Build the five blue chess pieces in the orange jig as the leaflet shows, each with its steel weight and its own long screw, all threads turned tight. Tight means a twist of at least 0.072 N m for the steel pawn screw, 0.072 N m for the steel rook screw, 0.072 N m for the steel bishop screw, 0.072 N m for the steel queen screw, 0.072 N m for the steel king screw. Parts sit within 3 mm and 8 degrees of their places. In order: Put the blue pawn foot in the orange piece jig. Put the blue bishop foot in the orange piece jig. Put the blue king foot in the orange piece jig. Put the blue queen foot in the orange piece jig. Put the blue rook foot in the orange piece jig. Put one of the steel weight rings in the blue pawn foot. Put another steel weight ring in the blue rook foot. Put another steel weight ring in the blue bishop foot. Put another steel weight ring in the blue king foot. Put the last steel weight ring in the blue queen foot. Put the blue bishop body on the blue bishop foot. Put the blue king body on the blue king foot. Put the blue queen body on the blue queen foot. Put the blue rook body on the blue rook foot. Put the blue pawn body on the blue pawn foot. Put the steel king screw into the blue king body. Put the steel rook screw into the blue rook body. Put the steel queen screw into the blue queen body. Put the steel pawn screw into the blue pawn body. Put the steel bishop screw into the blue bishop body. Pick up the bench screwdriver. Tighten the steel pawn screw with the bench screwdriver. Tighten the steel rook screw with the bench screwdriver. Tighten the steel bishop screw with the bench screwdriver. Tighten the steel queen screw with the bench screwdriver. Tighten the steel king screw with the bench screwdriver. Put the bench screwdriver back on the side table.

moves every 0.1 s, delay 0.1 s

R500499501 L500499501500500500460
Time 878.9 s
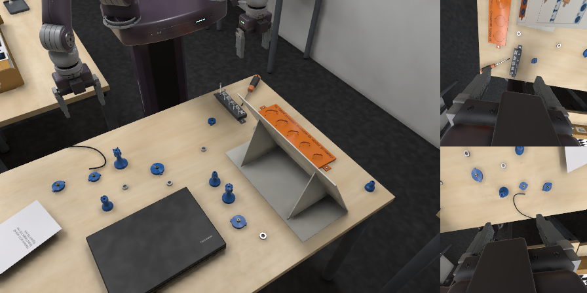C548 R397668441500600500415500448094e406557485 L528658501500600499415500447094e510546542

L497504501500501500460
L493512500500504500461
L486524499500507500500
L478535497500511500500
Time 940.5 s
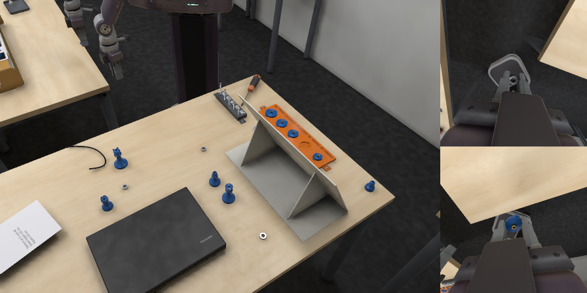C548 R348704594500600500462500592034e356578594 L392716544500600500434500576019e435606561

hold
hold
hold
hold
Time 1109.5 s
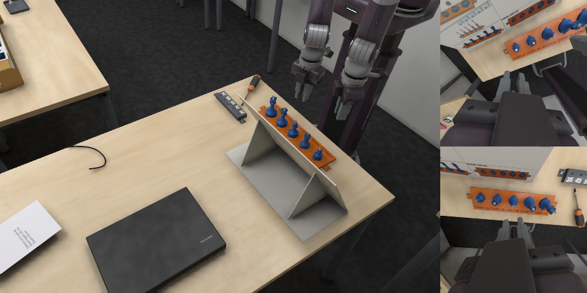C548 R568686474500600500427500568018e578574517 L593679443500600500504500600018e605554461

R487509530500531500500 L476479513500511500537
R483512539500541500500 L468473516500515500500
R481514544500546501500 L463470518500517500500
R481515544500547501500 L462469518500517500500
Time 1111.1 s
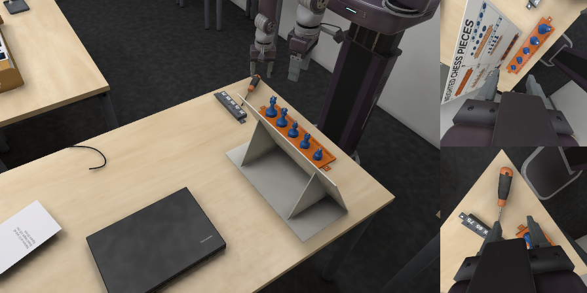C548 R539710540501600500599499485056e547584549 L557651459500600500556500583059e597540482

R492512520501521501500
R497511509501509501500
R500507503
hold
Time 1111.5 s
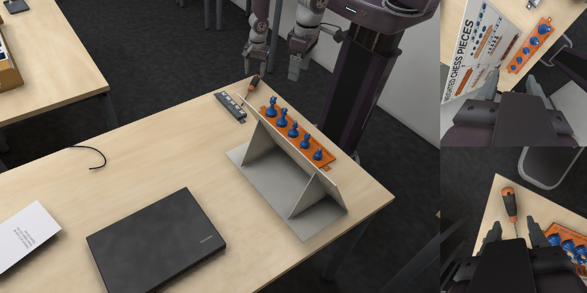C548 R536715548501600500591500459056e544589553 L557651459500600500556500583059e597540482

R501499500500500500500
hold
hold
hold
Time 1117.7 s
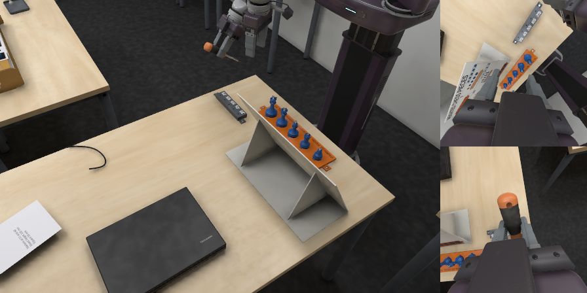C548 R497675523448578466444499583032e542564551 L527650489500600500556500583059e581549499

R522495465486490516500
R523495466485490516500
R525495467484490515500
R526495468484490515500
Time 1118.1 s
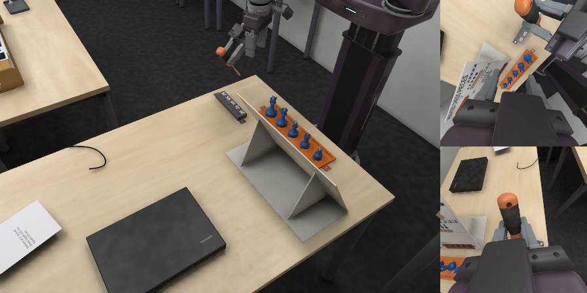C548 R506674508439556445433499574032e547574543 L527650489500600500556500583059e581549499

R528494468484490515500
R529494469484490514500
R531494471483490513500
R531495475483491511500
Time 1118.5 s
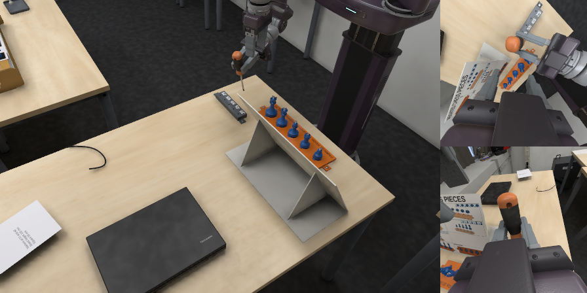C548 R517672494439529427423499564032e554588536 L527650489500600500556500583059e581549499

R525496481487493509500
R517497488491495506500
R509498495495497503500
R504499499
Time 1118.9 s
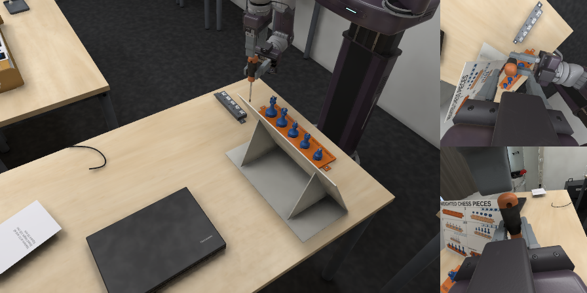C548 R525670487443510418418500557032e558596533 L527650489500600500556500583059e581549499

hold
hold
hold
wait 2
L501506498
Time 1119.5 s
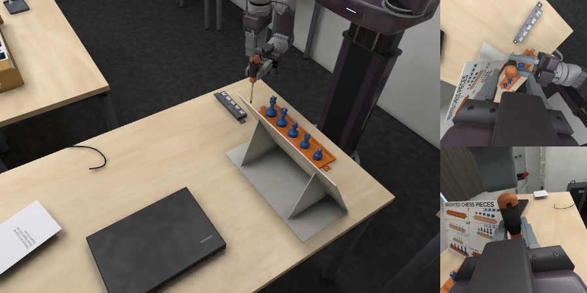C548 R526670487444509418417500556032e558597533 L527650489500600500556500583059e581549499

L501513497
L502518496
L502519497
L501518498
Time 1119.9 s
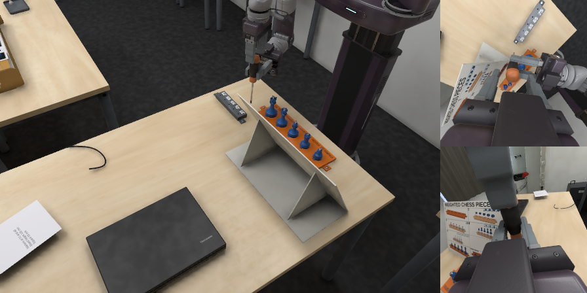C548 R525670487444509418417500556032e558597533 L528657487500600500556499583059e579553498

L501516500
L501513501
L501511501
hold
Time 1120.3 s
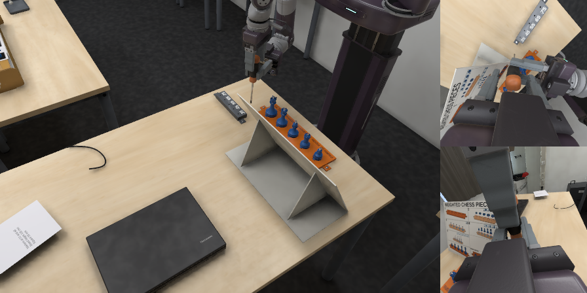C548 R526670487444509418417500556032e558597533 L528663487500600500556500583059e577557497

L501501501
hold
hold
L501499500500500500497
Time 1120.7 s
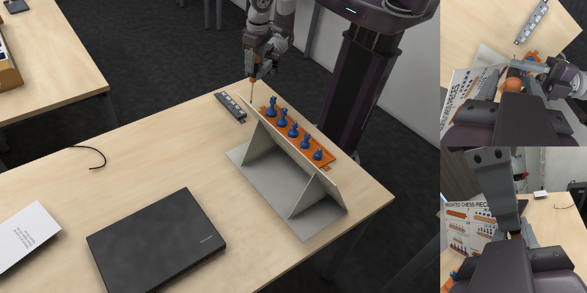C548 R526670487444509418417500556032e558597533 L528664487500600500556500583059e577557497

L501499500500500500496
L501499500500500500497
hold
L501499501500500500497
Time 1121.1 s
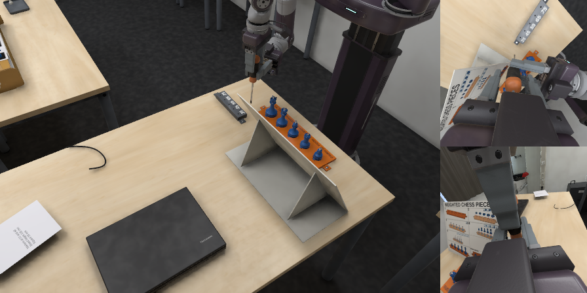C548 R526670487444509418417500556032e558597533 L528664487500600500556500583053e577558497

hold
L501499501500500500497
hold
L501499500500500500497
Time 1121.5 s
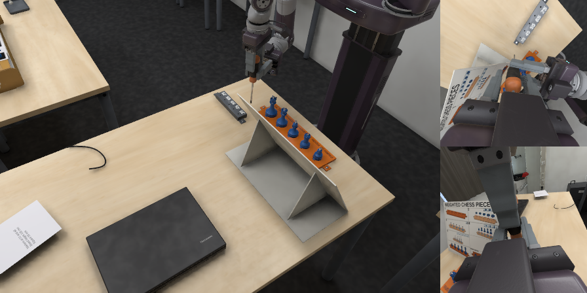C548 R526670487444509418417500556032e558597533 L528664487500600500556499583047e577558497

hold
L501499500500500501497
hold
L501499501500500500497
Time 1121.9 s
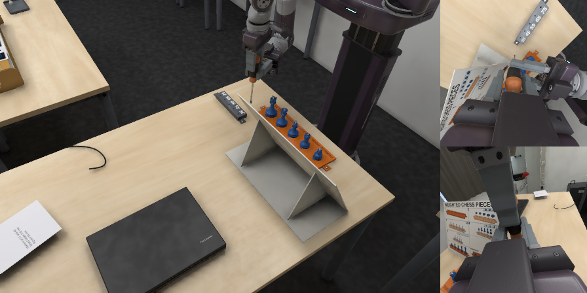C548 R526670487444509418417500556032e558597533 L528664487500600500556500583041e577557497

hold
L501499501500500500497
hold
L501500501500500500497
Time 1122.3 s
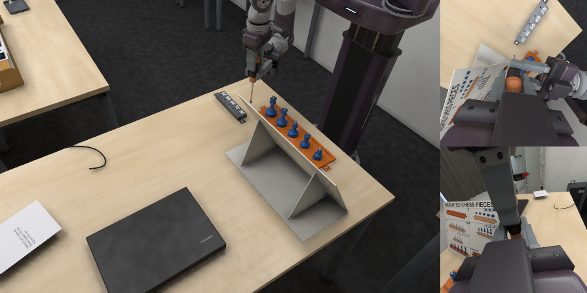C548 R526670487444509418417500556032e558597533 L528664487500600500556500583035e577557497

hold
L501499500500500500497
hold
L501499500500500500497
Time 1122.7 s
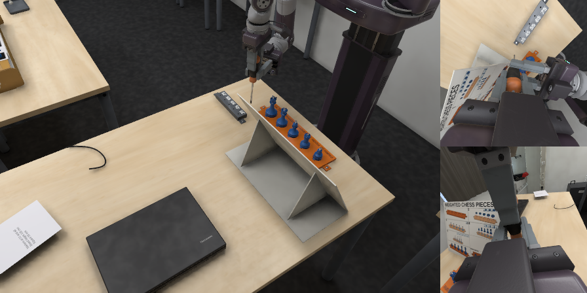C548 R526670486444509418417500556032e558597533 L528664487500600501556499583029e577558497

hold
hold
hold
R501499501500500500518
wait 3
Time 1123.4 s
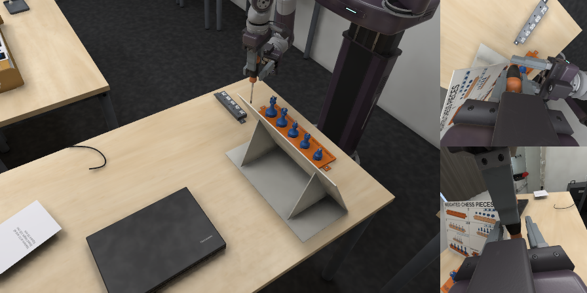C548 R526670487444509418417500556050e558597533 L528664487500600501556499583029e577558497

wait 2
R506498508
R511497516 L502499500500498500500
R516496523 L507499497500490500500
R517496527 L513500493499479500500
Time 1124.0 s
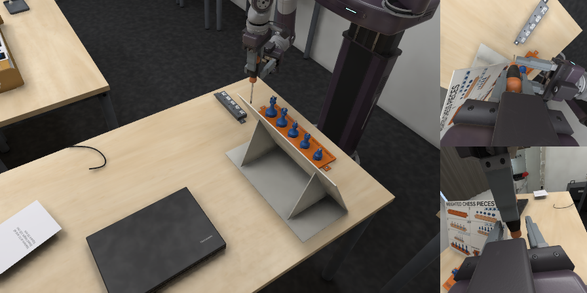C548 R528670491444509418417500556050e559596534 L528664487500600501554499584029e577557497

R509497527499502500500 L519502487499465500500
R495499525499505500500 L524503483500455501500
R476499527500510501500 L527503480500450501500
R461499532500514501500 L527503480500449500500
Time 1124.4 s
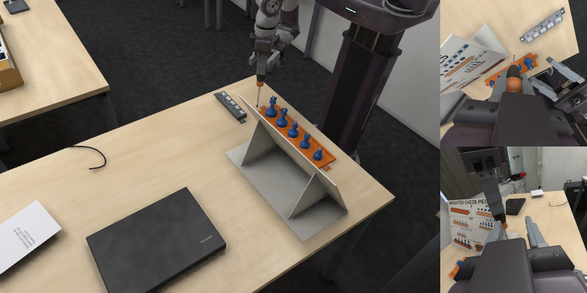C548 R529669502440509420420500560050e556597538 L536666481499600500504500600029e581554492

R455500538500516500500 L527503481500449499500
R455500542499516500500 L527503482500449499500
R457500544500517500500 L527503481499449500500
R459500546500517500500 L528503481499449500500
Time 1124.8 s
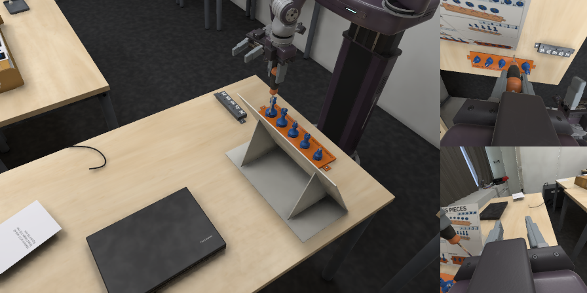C548 R511669518424509435435500576050e545597548 L547667473500600501435499576029e585552487

R462499548500517500500 L528503481499449500500
R465500551500517500500 L527503481500449499500
R468500554500517500500 L527503480500449500500
R471500555500517500500 L527503481500449500500
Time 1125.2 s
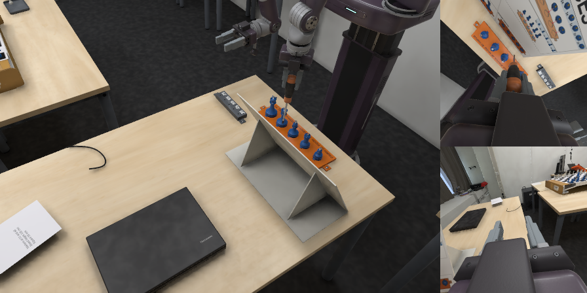C548 R496669538411509454454500589050e537597561 L558669464500600500401500512029e590551480

R474500556500517500500 L527503482499450500500
R477500557500517500500 L527503481499449499500
R480500559500517500500 L528504480500449499500
R484500560501516500500 L527503480500449500500
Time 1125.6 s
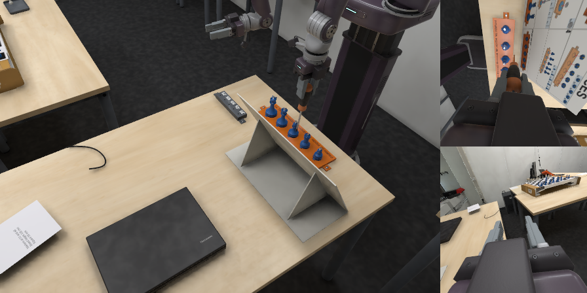C548 R485670561403509476476501597050e532597574 L569671456500600500419500441029e595550474

R488500560501516500500 L527503481499450500500
R492500560500516500500 L527503482499450499500
R495500558500516500500 L525503482499452499500
R497500553500515500500 L522503483499457500500
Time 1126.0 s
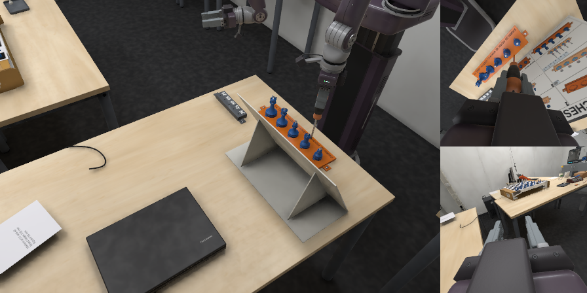C548 R481670586400509497497500600050e530597589 L580673448500600500479500402029e601551467

R498499540500511500500 L516504488499470500500
R500499526500507500500 L510505494500484500500
R500499512 L504504498500494500500
R501500504 L501501499
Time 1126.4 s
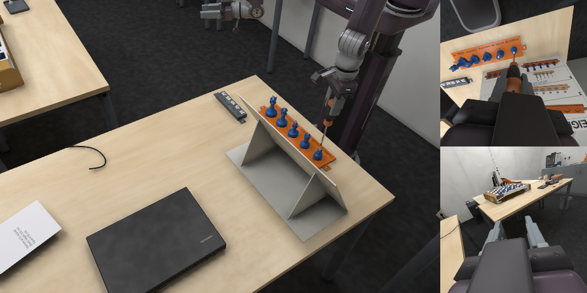C548 R480670601401509510510500599050e530597595 L586675444500600500516500401029e603552464

hold
hold
hold
hold
hold
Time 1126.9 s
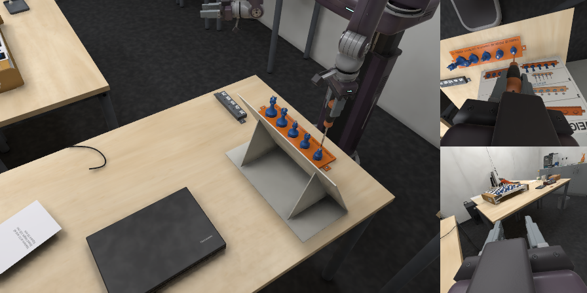C548 R480670601401509511511500599050e530597595 L586675444500600500517500401029e603552464

L502503502
L503507503
L503508503
L502506502
L501505501
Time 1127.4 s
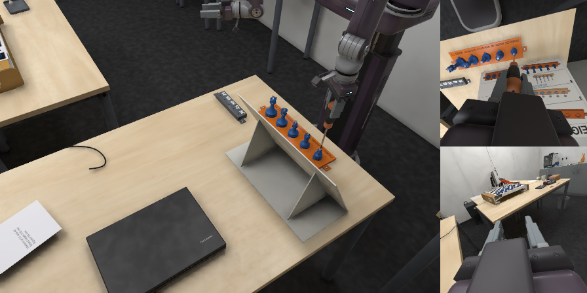C548 R480670601401509511511500599050e530597595 L587678444500600500517500401029e602555463

L501504500
L501502500
hold
hold
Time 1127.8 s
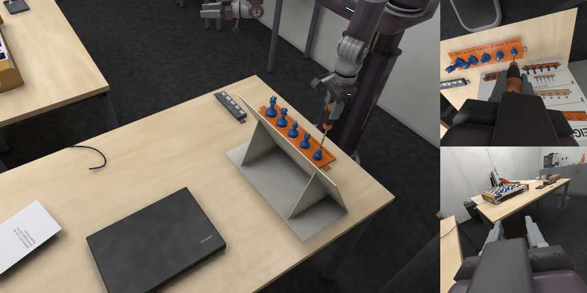C548 R480670601401509511511500599050e530597595 L586679445500600500517500401029e602555463

L502502500500525500500
L503502500500550500500
L504502500500561500500
L504502500500563500500
